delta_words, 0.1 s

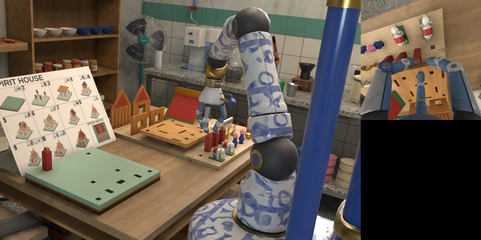R 135 442 1326, -1 100 -1, -98 -1 -20, 33, tips 0 -25 147, 21 12 146, -21 12 146. Base. Camera 555, 2 30 95, 100 -8 0

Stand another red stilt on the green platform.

R right 8 down 13 away 5 tipaway 0 open 1t500500500i499500500m500500500
